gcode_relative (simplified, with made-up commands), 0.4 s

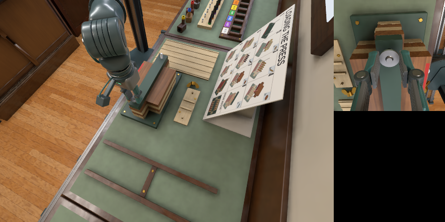R 732 -519 152, -1 1 -100, -94 -34 0, 27. Base. Camera 1015 -627 580, -34 30 -89, 73 69 -4

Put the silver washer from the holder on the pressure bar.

G91 G1 X-0.2 Y-0.3 Z-10.1 A0.0 B0.0 C0.0 S0.0
